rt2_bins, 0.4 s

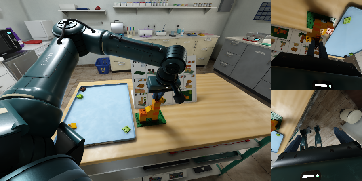R 421 -201 315, 0 0 -100, 0 -100 0, 110. L 457 164 187, 29 26 -92, -66 75 0, 15. Base. Camera 102 47 483, 68 43 -59, 54 -84 0

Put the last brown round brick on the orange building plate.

0 128 128 128 128 128 128 0 128 128 135 129 128 128 255 128 128 128
